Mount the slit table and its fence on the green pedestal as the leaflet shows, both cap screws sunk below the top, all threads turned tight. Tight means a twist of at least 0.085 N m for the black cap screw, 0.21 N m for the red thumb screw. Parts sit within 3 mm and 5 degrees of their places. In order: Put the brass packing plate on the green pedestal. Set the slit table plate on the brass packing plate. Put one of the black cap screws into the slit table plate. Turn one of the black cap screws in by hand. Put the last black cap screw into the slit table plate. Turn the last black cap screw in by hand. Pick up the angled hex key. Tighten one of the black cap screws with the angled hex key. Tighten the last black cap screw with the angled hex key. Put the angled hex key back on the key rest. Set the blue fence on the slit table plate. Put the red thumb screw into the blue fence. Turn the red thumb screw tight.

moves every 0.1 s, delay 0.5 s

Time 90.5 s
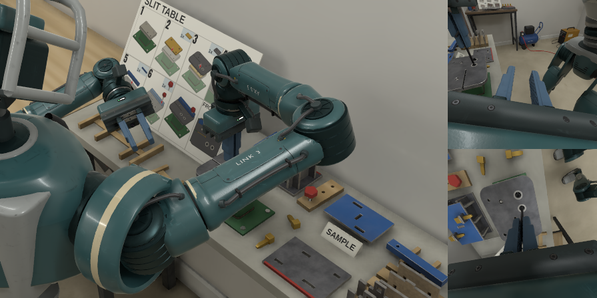C539 R502731526500600501441500419004e535661460 L456729536541523412410523464026e373732544

R500500500500438499500
R501500499500439499500
R501500499500440499500e501503499
R501500500500443499500
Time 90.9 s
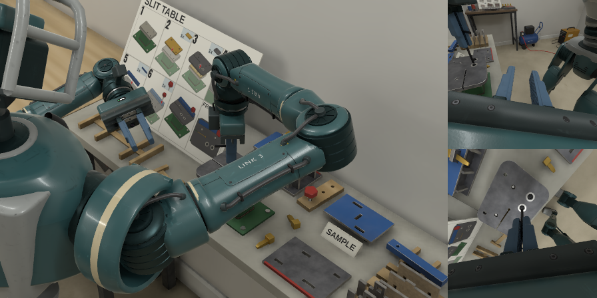C539 R502731526499600501525501403004e536664459 L456729536541523412410523464026e373732544

R500500500500464499500
R500500500500486500500
hold
hold
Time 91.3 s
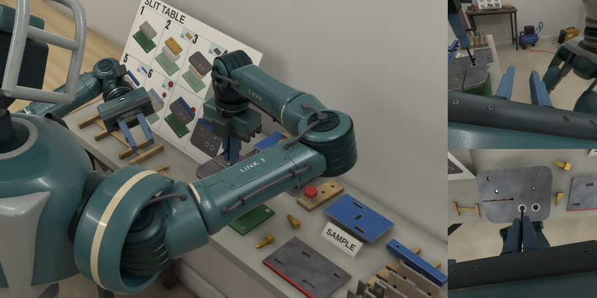C539 R502731525500600501591501459004e537666459 L456729536541523412410523464026e373732544

R500502501
R500504501499500499500
R500506501
R500506501500501500500
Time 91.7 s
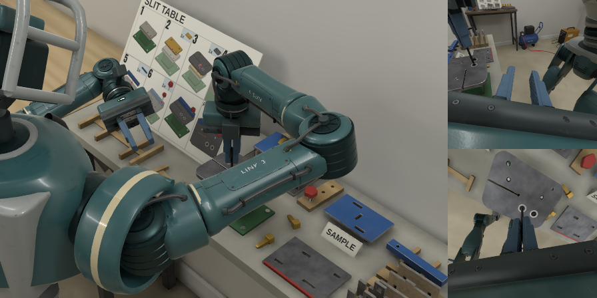C539 R502731525500600501600501490004e537667459 L456729536541523412410523464026e373732544

R500504500500505500500
R500504500501513500500
R500503501500532500500
R500502501500550501500e499495500
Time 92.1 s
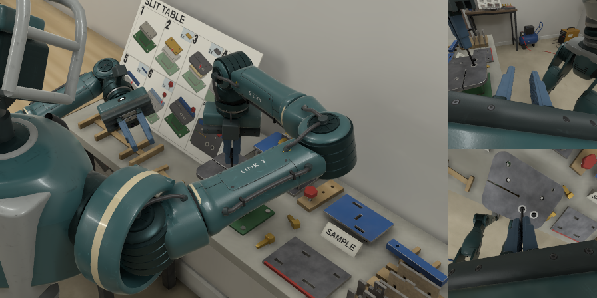C539 R502732526500600500600500490004e537667460 L456729536541523412410523464026e373732544

R499502501501559501500
R499502501501561500500
R499502501501561500500
R500502502501561501500e498494501
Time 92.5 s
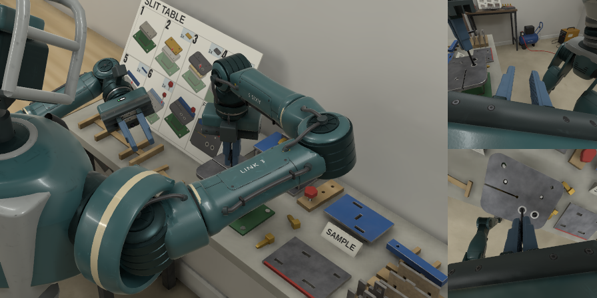C539 R502733526501600500595499468004e537667460 L456729536541523412410523464026e373732544

R500502502501562501500
R500502502501561501500
R500502502501560500500
R500502502501561500500e498494501
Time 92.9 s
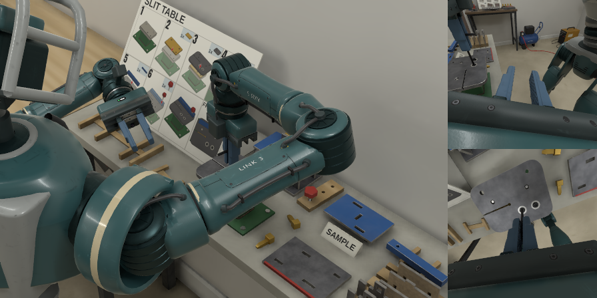C539 R502733526501600500537500407004e536665461 L456729536541523412410523464026e373732544

R500502502501562501500
R501502501501561501500
R501502501501562501500e498493500
R501502501501561500500
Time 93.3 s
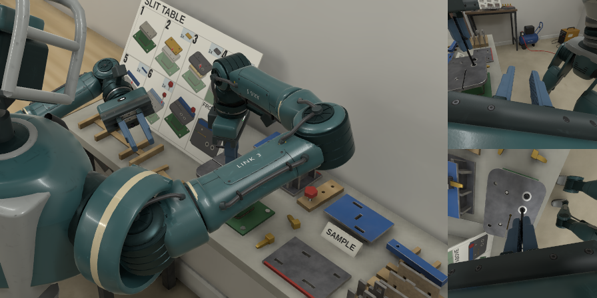C539 R502733526500600500453500412004e535663461 L456729536541523412410523464026e373732544

R501502501501561500500
R501502501501562500500
R501502501501561500500e496492501
R501502501501561500500
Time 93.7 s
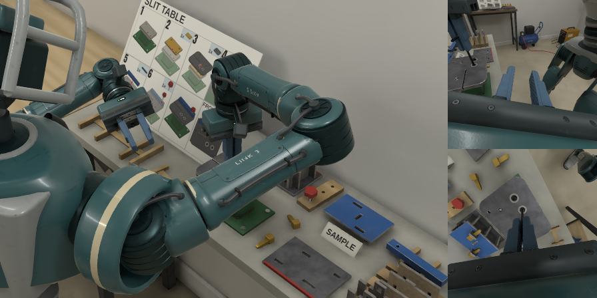C539 R502733526500600500402500481004e535660461 L456729536541523412410523464026e373732544

R501502501501562500500
R501502500501561500500
R500502500501561500500e496490501
R500502500501561500500
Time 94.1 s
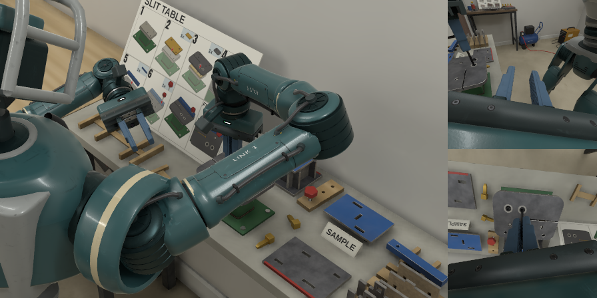C539 R503733526500600500423500564004e533657461 L456729536541523412410523464026e373732544

R500502500501561501500
R500502500500557501500
R500502500500537500500e495492502
hold
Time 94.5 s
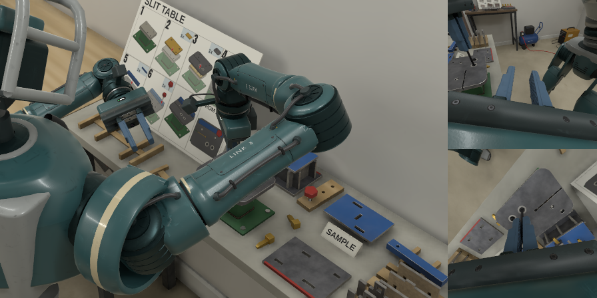C539 R503733526500600500501500600004e532654461 L456729536541523412410523464026e373732544

hold
hold
R500497500500496500500
R500493500500488500500
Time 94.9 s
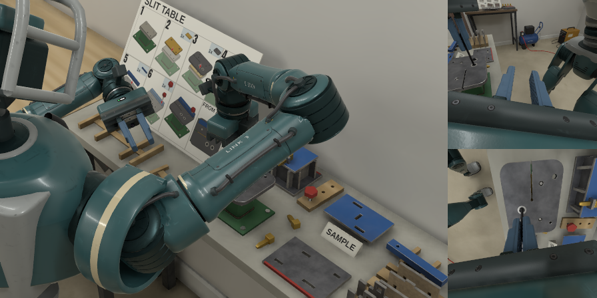C539 R503733526500600500568500573004e530650462 L456729536541523412410523464026e373732544

R500493500500469500500
R501497501500450500500
R501500501499441499500
R500500501499440499500e503508501
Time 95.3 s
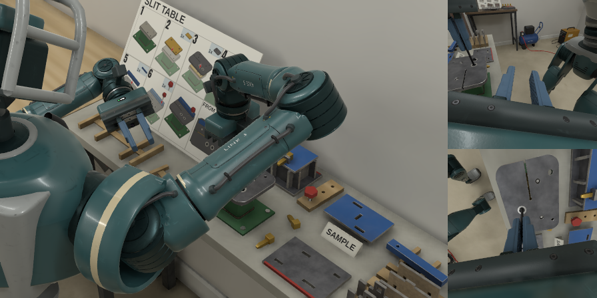C539 R503733526500600500568500573004e530650462 L456729536541523412410523464026e373732544

R499500501500440500500
R499500501500440500500
R500500501500440500500
R499500501499439500500e502506500
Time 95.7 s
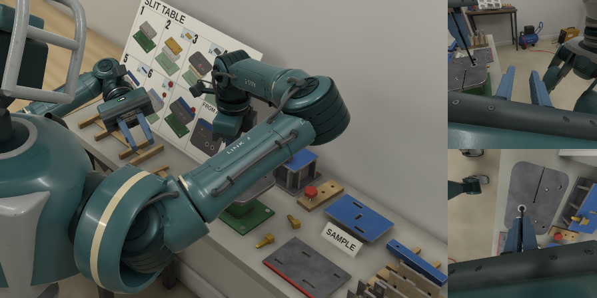C539 R503731526500600500513500599004e532653461 L456729536541523412410523464026e373731544

R500500500499439500500
R499500500500439500500
R499501500500439500500
R499500500500439500500e502506500
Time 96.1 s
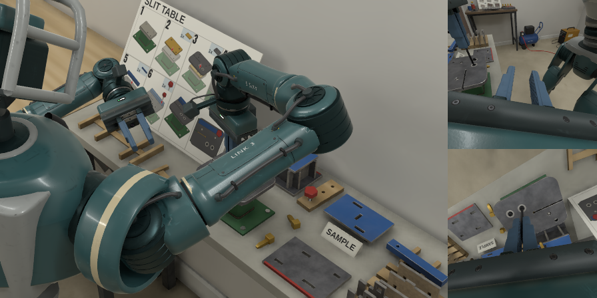C539 R503731526500600500432500573004e533657461 L456729536541523412410523464026e373732544

R499500500500439500500
R499500500500438500500
R500500499499439499500e502505499
R500500499499439499500
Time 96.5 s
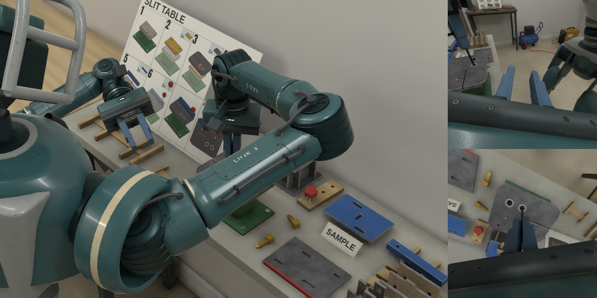C539 R502731526500600500400500494004e534660461 L456729536541523412410523464026e373732544

R499500499500440500500
R500500499499440500500e501504500
R500500499499439500500
R500500499500439500500
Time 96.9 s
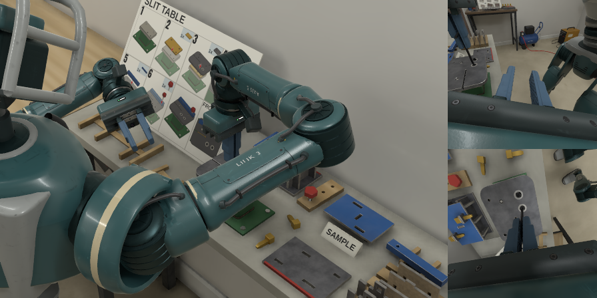C539 R502731526500600500442500418004e535662461 L456729536541523412410523464026e373732544

R500500499500439500500e502504498
R501500499499439500500
R501500500499439499500
R501501500500443500500
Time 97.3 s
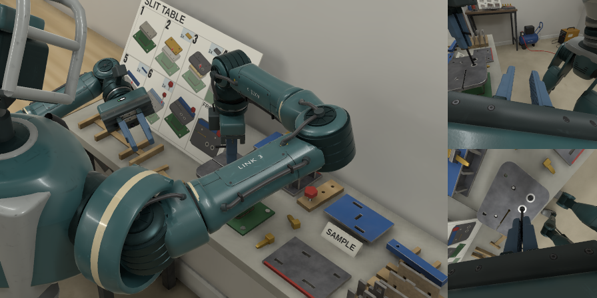C539 R502731526500600499526499404004e536664461 L456729536541523412410523464026e373732544

R501500500500464500500
R500500499500486500500
R500500500
hold
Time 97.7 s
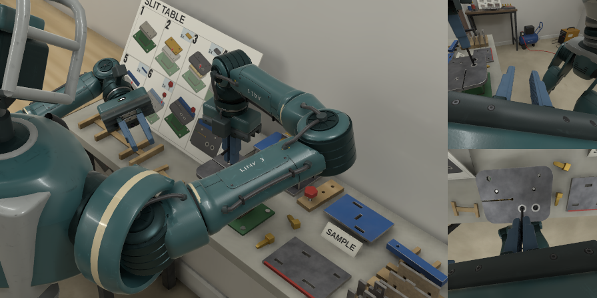C539 R502731526501600499591499460004e537667460 L456729536541523412410523464026e373732544

hold
R500501500
R500503500e499498501
R500505500
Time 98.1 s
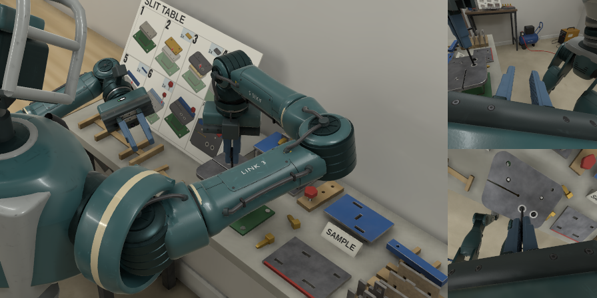C539 R502731526500600500600500491004e537668460 L456729536541523412410523464026e373732544

R500505500
R500504500500505500500
R500504500500513500500
R500504500500532500500
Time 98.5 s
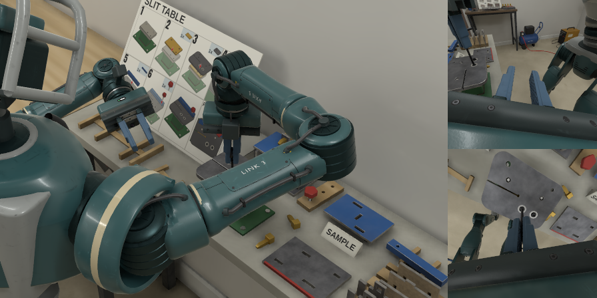C539 R502732526500600500600500491004e537668460 L456729536541523412410523464026e373732544

R500502501500550501500
R500501501500559501500e498495502
R499501501500561500500
R499501501501561500500
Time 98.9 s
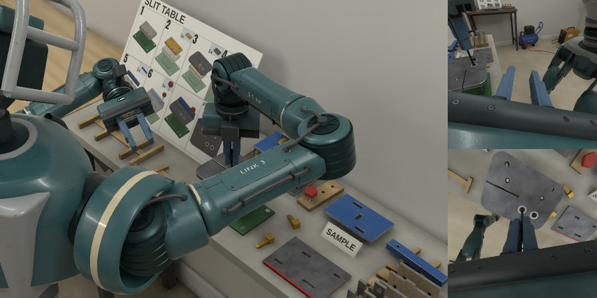C539 R502733526500600500598500482004e537668460 L456729536541523412410523464026e373732544

R500501501501561500500
R500501501501560500500e498494501
R500501502500558500500
R500501501500544500500
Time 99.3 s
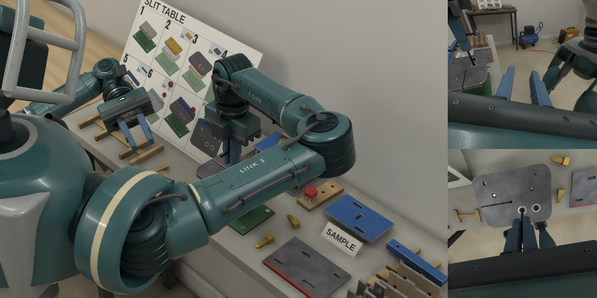C539 R502733526500600499547499412004e536666461 L456729536541523412410523464026e373732544

R500501501501530500500
R500501501501522500500
R500501501501520500500
R500501501500520500500
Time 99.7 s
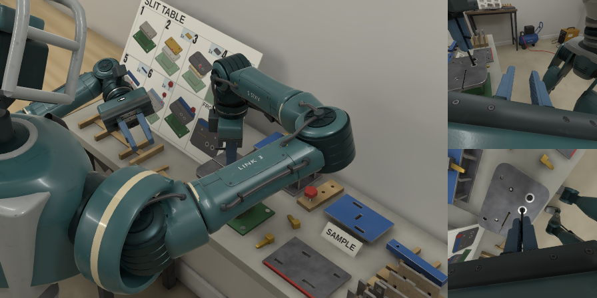C539 R502733526500600499474499403004e536664461 L456729536541523412410523464026e373732544

R500501501501522500500
R501501501501536501500e499496500
R501501501501551501500
R501501501501559500500
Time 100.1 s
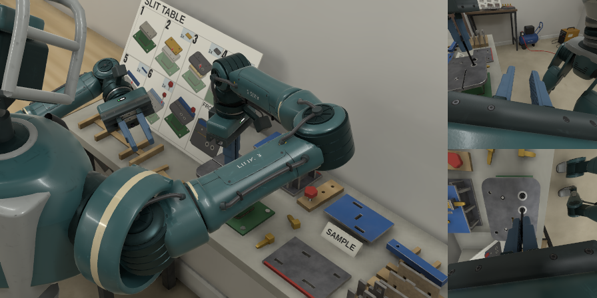C539 R502733526500600499440500420004e535664461 L456729536541523412410523464026e373732544

R501501501501560500500e497492501
R501501501501561500500
R501501501500560500500
R501501501500561500500
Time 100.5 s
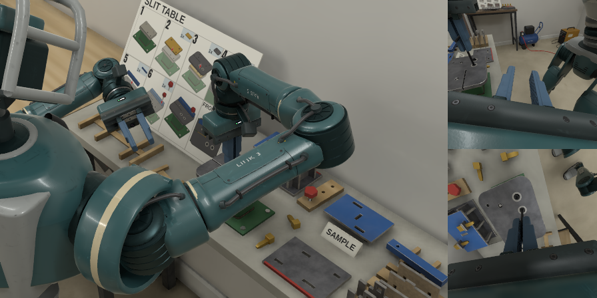C539 R502733526500600499408500461004e535662461 L456729536541523412410523464026e373732544

R501501500501561500500
R501501500501561500500e497491499
R501501500501561500500
R501501500500561500500
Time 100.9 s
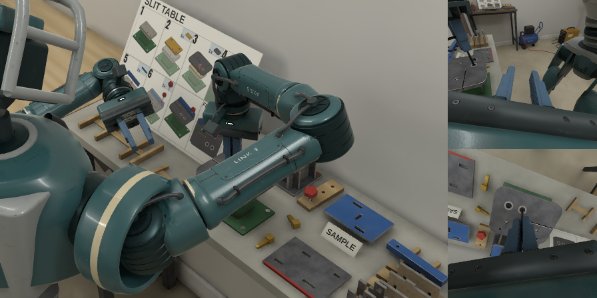C539 R503733526500600499411500545004e534659461 L456729536541523412410523464026e373732544

R500502500500561500500
R500502500500560500500
R500502500500556499500
R500502500500536500500
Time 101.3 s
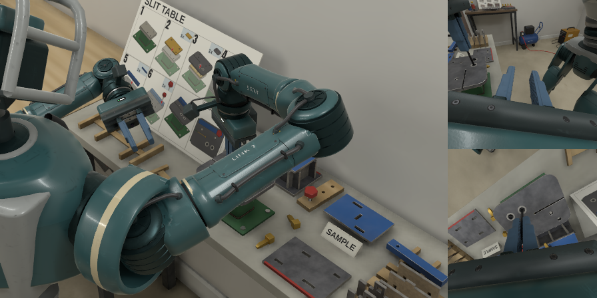C539 R503733526500600500478500598004e533656461 L456729536541523412410523464026e373732544

R500501500501514500500
R500501500501502500500
hold
hold
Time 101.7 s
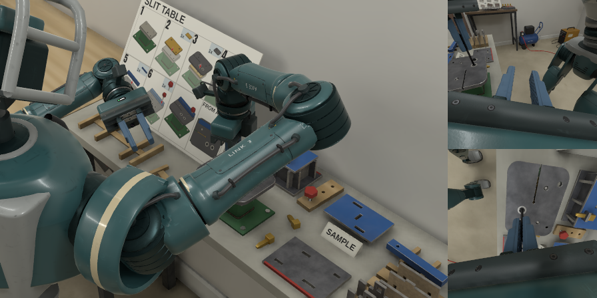C539 R503733526500600499560501580004e532653461 L456729536541523412410523464026e373732544

R500497500500495500500e499496500
R501493500500488500500
R501493500500469500500
R500497501500451500500
R500500501500441500500
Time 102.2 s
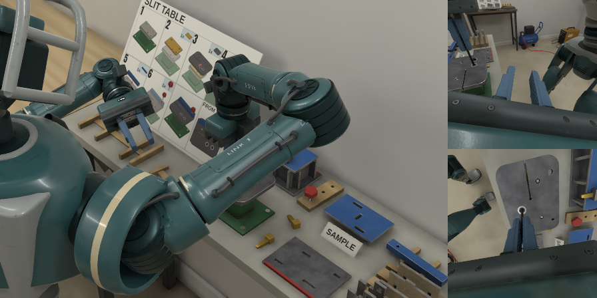C539 R503733526500600500570500572004e531653461 L456729536541523412410523464026e373732544

R500500501500440499500
R500500501500439499500e502506500
R499500501500440500500
R499500501500439500500
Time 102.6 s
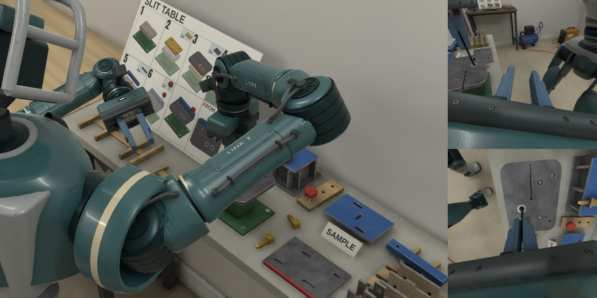C539 R503731526500600500544500590004e532653460 L456729536541523412410523464026e373732544

R500500500500439500500
R500500500500439499500
R499500501500440499500e501504501
R499500500500440500500
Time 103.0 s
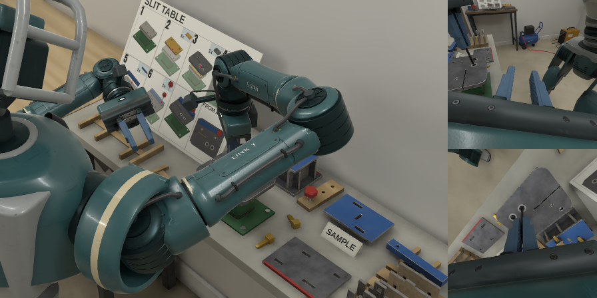C539 R503731526500600500459500591004e533657461 L456729536541523412410522464026e373732544

R499500500500439500500
R499500499500439500500
R499500499500439500500e501504500
R499500499500440500500
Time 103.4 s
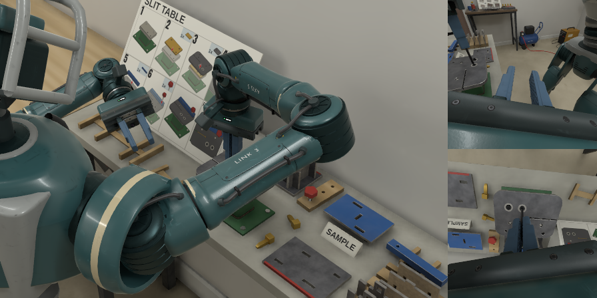C539 R503731526500600500404500527004e535660461 L456729536541523412410523464026e373732544

R499500499500439500500
R500500499500439500500
R501500499500439499500e501504500
R500500499500439499500
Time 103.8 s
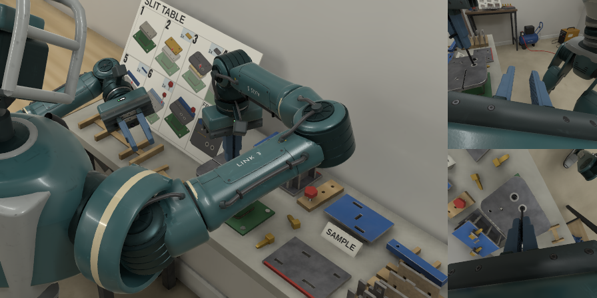C539 R502731526500600500418500442004e536663460 L456729536541523412410523464026e373732544

R500500499499440500500
R501500500499439500500
R501500500500439500500e501502499
R501500499500439500500
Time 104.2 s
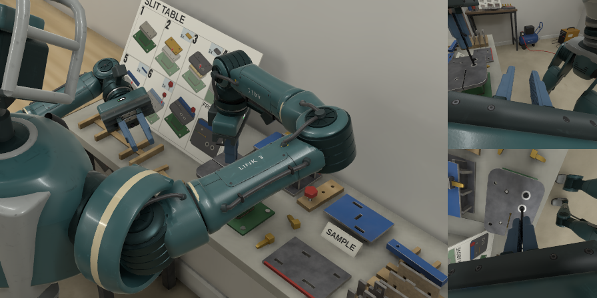C539 R502731526499600500494500400004e536665460 L456729536541523412410523464026e373732544

R501500499500444499500
R501500500500464500500
R500500500500486500500
hold
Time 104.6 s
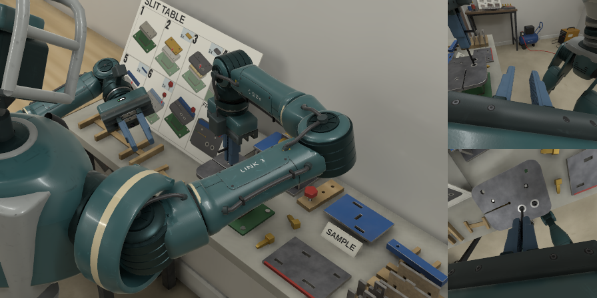C539 R502731526500600499573500432004e537667460 L456729536541523412410523464026e373732544

hold
R499502501
R499504501501500500500
R499506500
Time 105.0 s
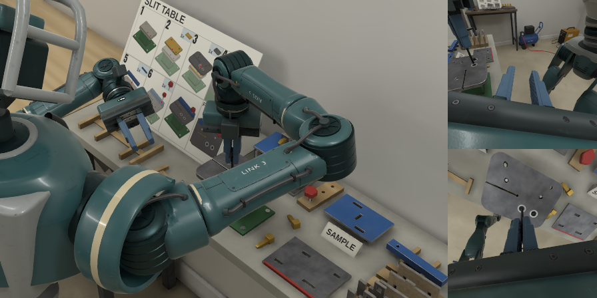C539 R503731525500600499599500490004e537668460 L456729536541523412410523464026e373732544

R500506500
R500504500500505500500
R499504501500513500500
R499502501500531501500e499495500
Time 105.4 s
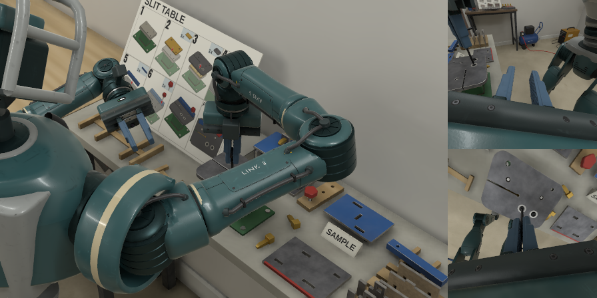C539 R502732526500600500600500490004e537669460 L456729536541523412410523464026e373732544

R499502501500548501500
R499502501501557501500
R499502501501559501500
R499502501501560501500
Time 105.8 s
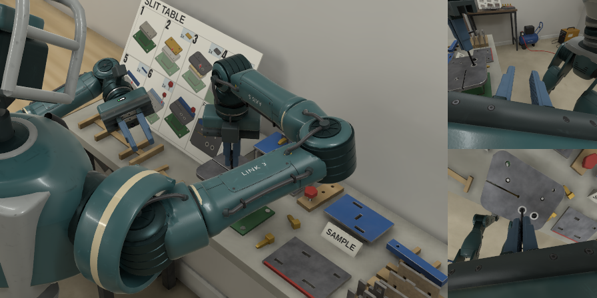C539 R502733526500600500599500486004e537669460 L456729536541523412410523464026e373731544

R499502502500559501500
R499502502500559501500e498495502
R499502502501559501500
R499502501501559501500
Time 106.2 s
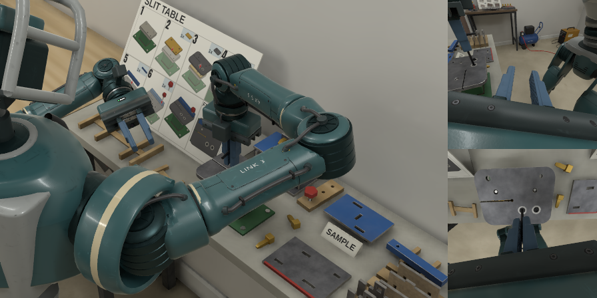C539 R502733526501600500568500426004e537668460 L456729536541523412410523464026e373732544

R500502501501557501500
R500502501501544501500
R499502501501529500500
R499502501501522500500e499496500
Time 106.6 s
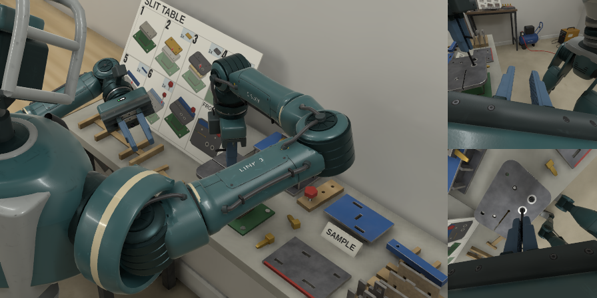C539 R502733526501600499489499401004e536666461 L456729536541523412410523464026e373732544

R500502501501520501500
R500502501501519501500
R500502502500522501500
R500502502500535501500
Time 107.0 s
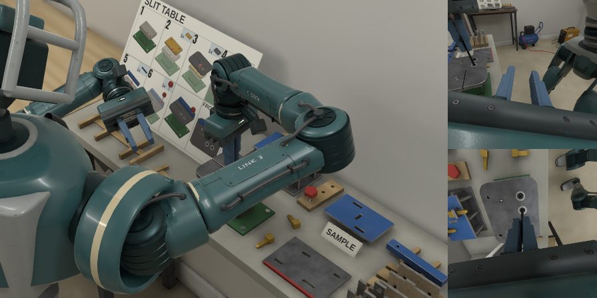C539 R502733526501600500425500434004e536665461 L456729536541523412410523464026e373732544

R500502501501550500500
R500502501501558500500e498493500
R500502501501556501500
R500502501501544501500
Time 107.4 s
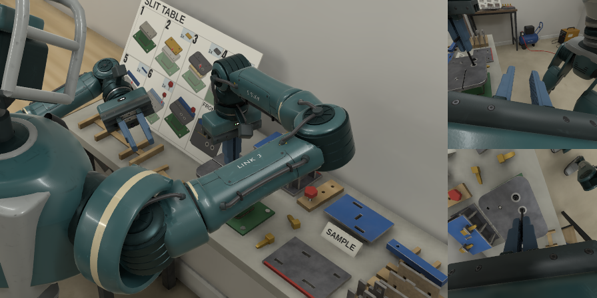C539 R502733526500600500411500455004e535664461 L456729536541523412410523464026e373732544

R500502501501529500500
R500502501501522500500
R500502501501520500500
R500502501501520501500
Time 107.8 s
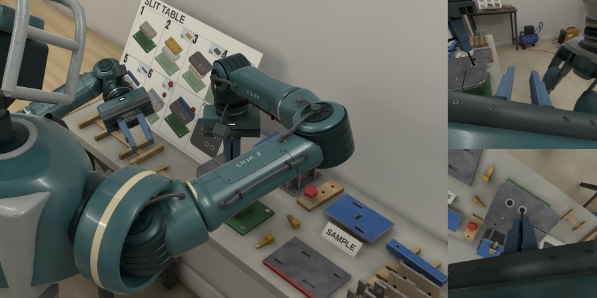C539 R502733526500600499403501524004e535662461 L456729536541523412410523464026e373732544

R500502501501522501500
R500502501501535501500
R500502500501550500500e497492501
R500502500501557500500
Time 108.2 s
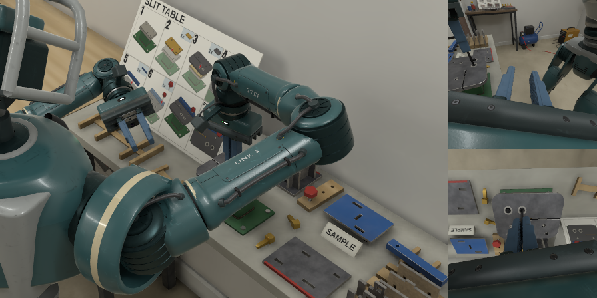C539 R502734526501600500421501562004e535661461 L456729536541523412410523464026e373732544

R500502500500556501500
R500502500500543501500
R500502500500530501500
R500502500501522500500
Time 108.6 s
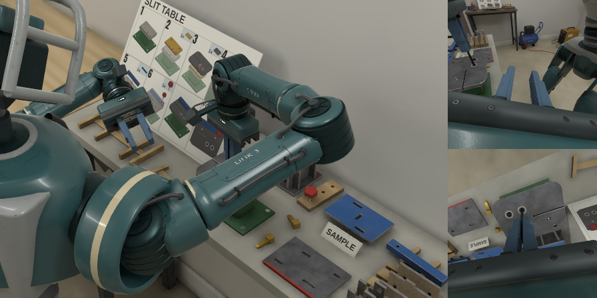C539 R503734526500600500455500589004e534659461 L456729536541523412410523464026e373732544

R500502500501520500500
R500502500500520500500
R500502501500519500500
R500502501500512500500
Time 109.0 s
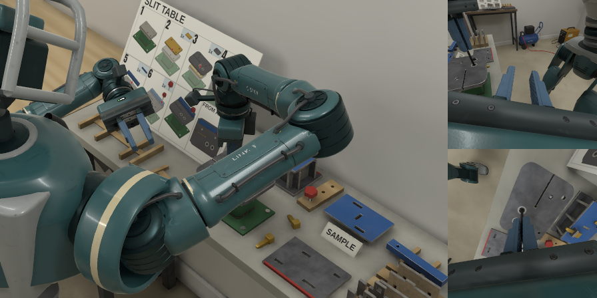C539 R503734526500600500522500598004e534657461 L456729536541523412410523464026e373732544

hold
hold
R500502500501509501500e499496499
R500502500501517501500
